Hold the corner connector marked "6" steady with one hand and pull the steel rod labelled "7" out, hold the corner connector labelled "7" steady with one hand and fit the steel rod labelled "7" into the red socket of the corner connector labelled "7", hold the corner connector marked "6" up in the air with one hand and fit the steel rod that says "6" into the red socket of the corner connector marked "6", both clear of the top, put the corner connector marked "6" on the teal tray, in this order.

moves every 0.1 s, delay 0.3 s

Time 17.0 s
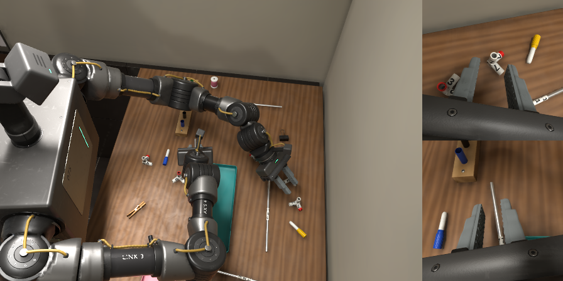C556 R486793442497566575600500505022e493738328 L565791400560565454440500420034e475757471

R499518509 L511515492
R499512506 L506509495
R499507504 L503506497
R500503502
hold
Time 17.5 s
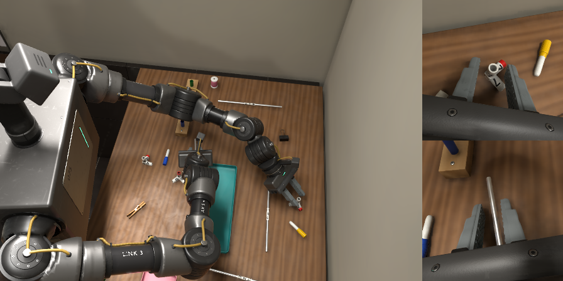C556 R486803447497566575600501504022e489744333 L572799395561565455441500419034e477758462

L500500500
R500500500500500500478 L500500500500500500466
hold
hold
hold
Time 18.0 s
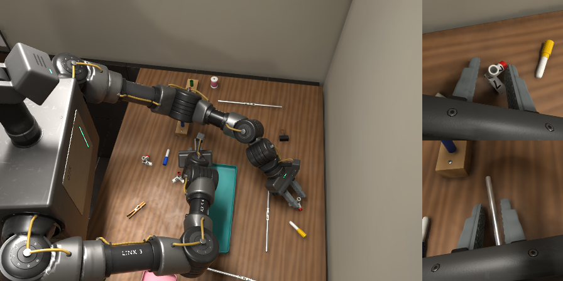C556 R486804448497566575600501504022e489745334 L572800395561565455441500419028e477758462

hold
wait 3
R499492499 L500498500
R500483498 L499494501
R504472494500501499500 L496489502
R509466488 L490485505500502500500
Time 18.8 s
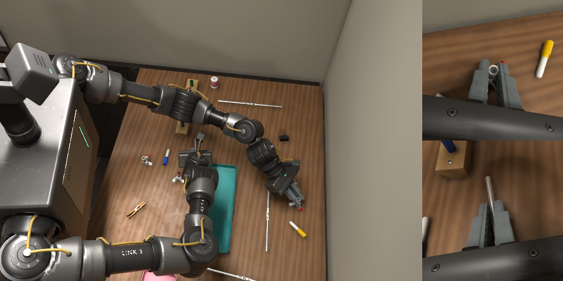C556 R485804447497566575600501504007e489745334 L572800395561565455441500419011e477758462

R517466476500502499500 L482482509500505501500
R525472466500503500500 L475480512500508501500
R530476459500504500500 L470480514500509500500
R533479456500504500500 L467481515500510500500
R533483456500504500500e505480459 L467484516500510500500
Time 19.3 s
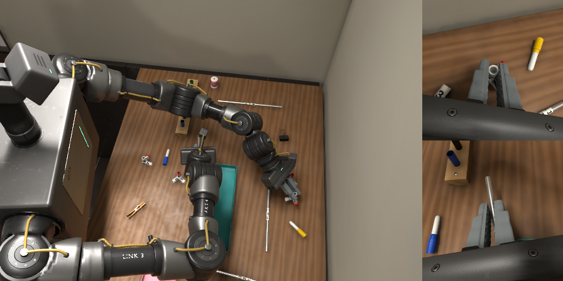C556 R492789439500566576600499501007e494735324 L566793398558565452437500423011e476757469

R532490456499504500500e502484461 L468489516500511501500
R533499456499504500500 L468499515500510501500
R533508457500504500500 L469509514500510501500
R534516457500504500500 L469516514500510500500
R533518457500504500500 L470517514499510500500e479511519
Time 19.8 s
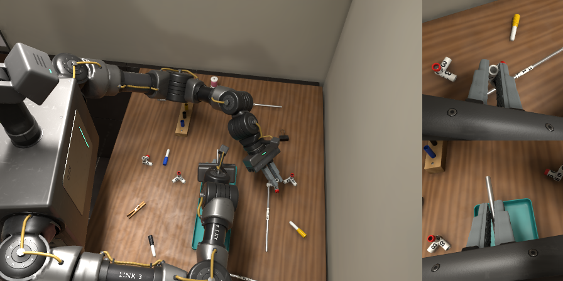C556 R510783415506566575600499493007e496728304 L548787406549566443424500435011e470757484

R533520458500504500500 L471518514499509500500
R529520463500504500500 L474517512500508500500
R522524473 L480516509500506500500
R514527484 L487514506500504501500
R507527495 L494511503
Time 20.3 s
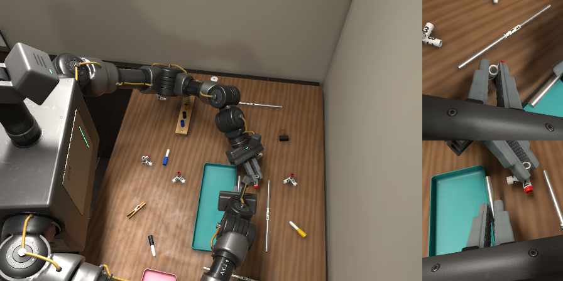C556 R524791397510566575599500487007e492731289 L535795412541565436416500446011e460762493

R503522501 L498508501
R500514503 L500505500
R500507502 L500503500
hold
hold
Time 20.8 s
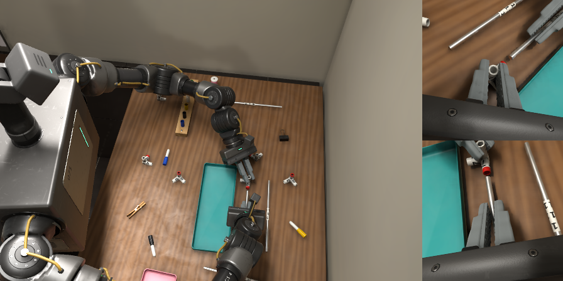C556 R528803393511566575599500486007e490737290 L532800414538566435414499449011e457763495

R499500500
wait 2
R500500502
R501500504
R501500506
R501500505
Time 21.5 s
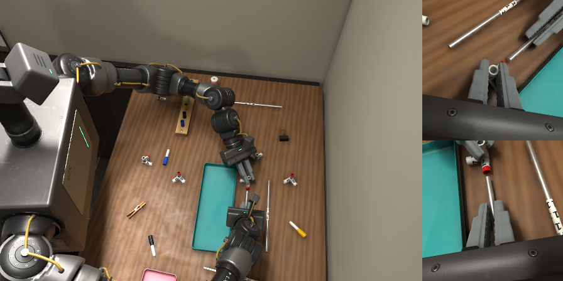C556 R528803394511566575599499486007e490738290 L532800414538566435414499449011e457763495

R500499505
R500499504 L499499499
R500499505
R501500505
L500500499
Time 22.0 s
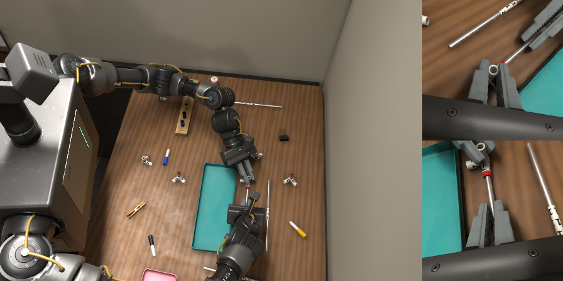C556 R528803396511566575599500486007e491738293 L532800414538566435414499449011e457763495

R500499502 L500500498499501500500
hold
R500499502501500500500
R500499502
hold
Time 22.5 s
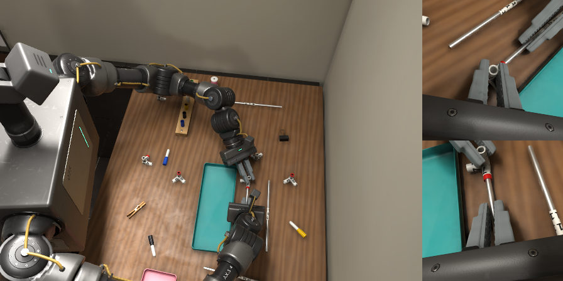C556 R529803397511566574599500486007e491738294 L532800414538566435414499450011e457763495

hold
R500499504
R500499505 L499500497499500500500
R500498507 L499500496
R499498508 L498499495498501500500
R499498509502500499500 L498499494
R499498509 L498500493498501500500
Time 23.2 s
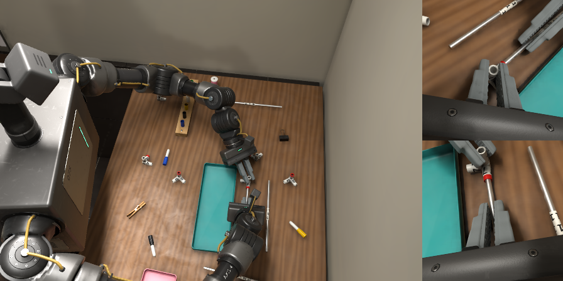C556 R529804398511566574599500486007e491738295 L532800414538566435414500449011e457763495

R499497510 L498500491497501500500
R499497511503499500500 L498499489496502500500
R499496512 L498499488
R499496513 L497499487496502501500
R499496512501499499500 L497500488496502501500
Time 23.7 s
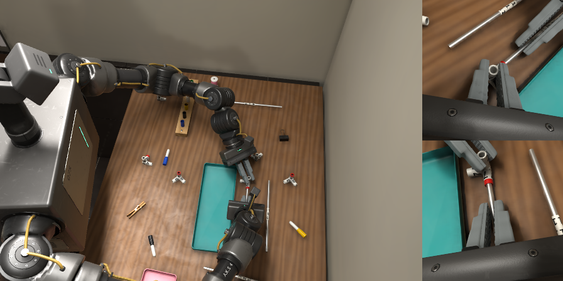C556 R529804399511566574599499485007e491738296 L532800414538565435414500449011e457764495

R499495512
R500495512501499499500
R500495512502499500500
hold
L497500488
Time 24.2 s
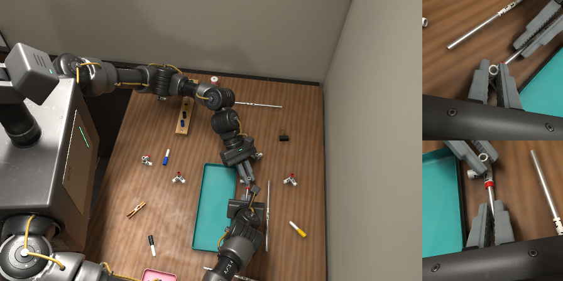C556 R529803400511567573599499486007e492737297 L532800413538565434414499450011e457764495

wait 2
R499496510 L497500490497502500500
R500496508 L498500493498501500500
R500498505 L498500497499501500500
R500499502503500499500 L499501500500500500500
R500500500 L500501502501500500500
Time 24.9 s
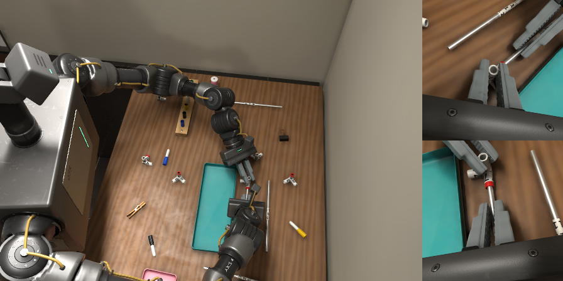C556 R529803400510568573599500486007e492737297 L532800413538565434414500450011e457764495

R501500498501501500500 L500501503
hold
L500501503
hold
hold
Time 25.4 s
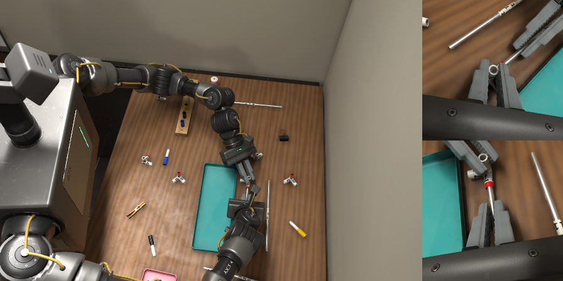C556 R529803400511566574599500486007e491738297 L532800414538565434414500450011e457763495

R500499500 L500500500500500500500
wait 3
R500500499500500500515 L500500501501500500523
R500500498 L500500502
L500500502501499501500
R500499499
R500497500 L500498499500500500500
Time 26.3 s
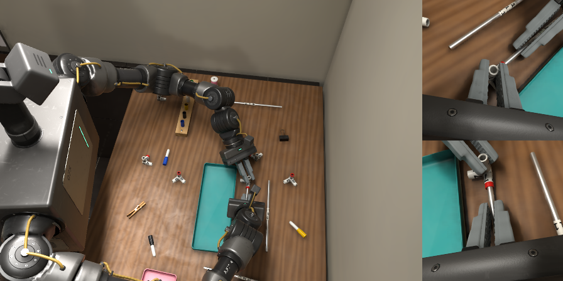C556 R529803400511566574599500485020e492738297 L532800414538565435414500450026e457763495

R500493501501500500500 L499495499
R500485502 L500488500
R500477503500500500512 L501481504500499499488
R501471506 L503475513499495499500
R502473511 L504473525499492499500
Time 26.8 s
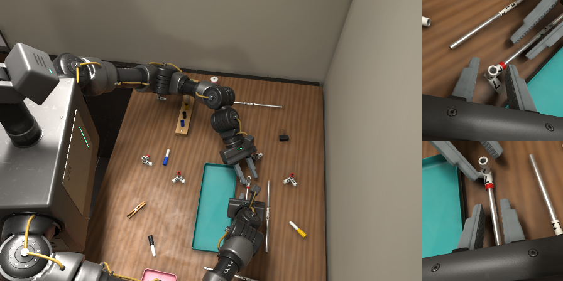C556 R529801400511566575599500485022e492737296 L532798414538566435414500449034e457762496

R504479519501500500500 L508475538499488499500
R506487524 L511478549499485500500
R507492526502500500500 L512481554499483500500
R508493526 L512481557499482499500
R507495525502501500500 L511485557499482499500
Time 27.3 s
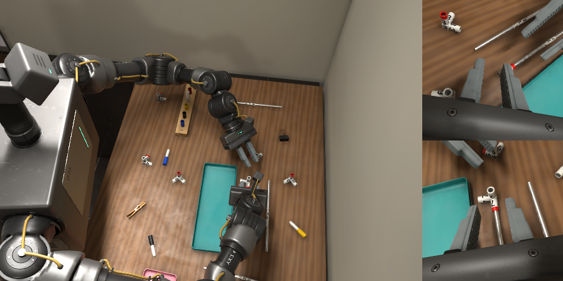C556 R530789407511565575599500485034e495731301 L535786428549564441423500436022e454757505

R506495524 L510489558500482499500
R506497522502501500500 L509496559500482500500
R506499519 L508502559500482499500e477498516
R505502516 L506510558500483499500
R504503515501500499500 L505513559500483499500
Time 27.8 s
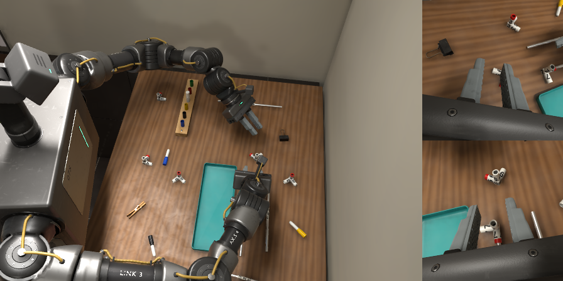C556 R534787419512563577599501484034e496730313 L541779457565563458446500416022e444751517

R503503514502500499500 L505514561500483499500
R503503513502501499500 L504514559500483499500
R504502513 L504514554500485499500
R504502511501501500500 L503512547500487499500
R503502508501500500500 L502509534500490499500
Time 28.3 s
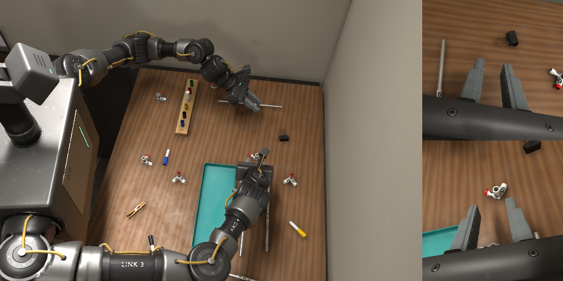C556 R536788427512561578599500484034e495732320 L543785487575562478472500404022e433751523

R502502505 L501505522500493499500
L501502510
hold
hold
hold
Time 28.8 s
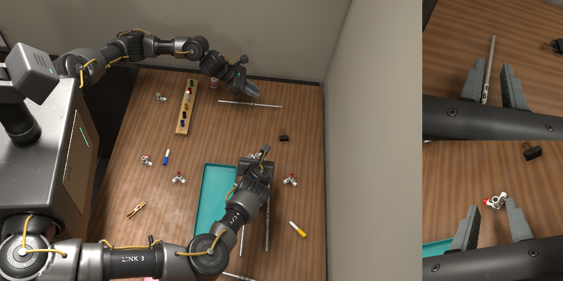C556 R537789431513560579599500484034e495732325 L544789502579561490487500401022e429751524

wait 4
R500502502 L503504498
R501506506 L507509497500500501500
R502512511 L512517496
R504517514 L517522496
R504518515500501500500 L517525495
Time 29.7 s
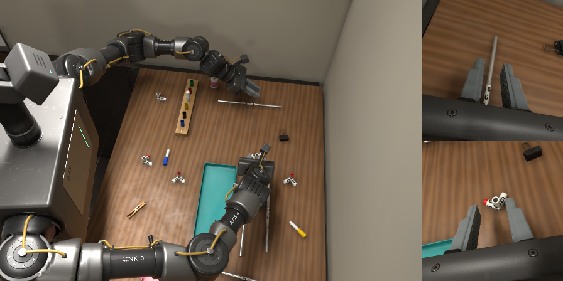C556 R538790432513560579599500484034e495733326 L546791502578561490487500401022e430752523

R504516513 L516522495500499500500
R502513510 L511517497
R501510507 L508512498
R500507505 L504508499
R501504503 L503505499
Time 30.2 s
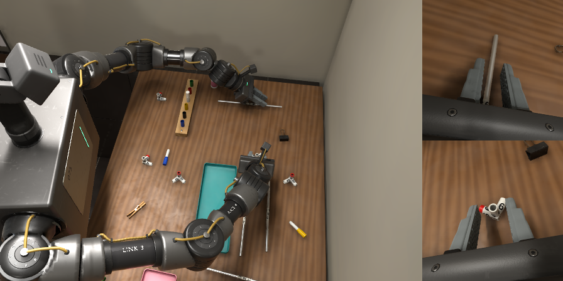C556 R539798438513560579599500483034e492737337 L554802500578562490488500401022e437757517

hold
hold
hold
R500501500500500500466 L501501500500500500477
R500500500
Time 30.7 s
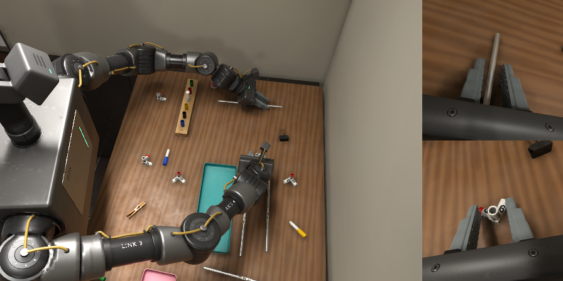C556 R540800440514560579599500483034e490738340 L554804499578562490488500401022e438758515

R500500500
hold
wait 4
R500494500 L500494499
R500488500 L499487499
R501479499 L497474495500502500500
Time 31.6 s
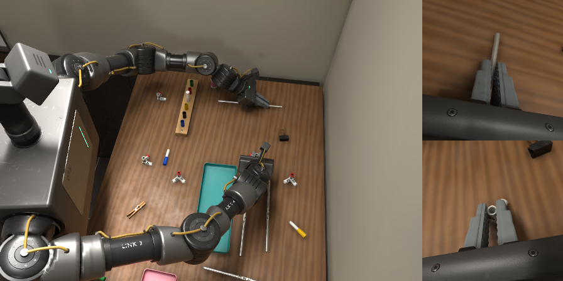C556 R540800440514560579599500483011e490738340 L555804500578562490488500401007e438758515

R501474498 L493467489500505500500
R503475496 L486465478500509500500e496489509
R506481495 L480470468500513501500
R508489494 L476477460500517501500
R510492494 L473481455500520500500
